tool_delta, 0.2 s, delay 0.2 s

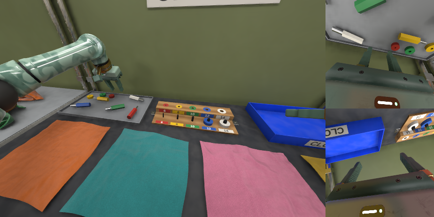R 409 186 232, -7 58 81, -100 -8 -3, 110. L -243 247 526, 7 94 33, -98 1 20, 43. Base. Head 20 36. Camera 316, 0 58 81, 100 0 0

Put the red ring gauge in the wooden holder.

L495546515499499499500 B500500500
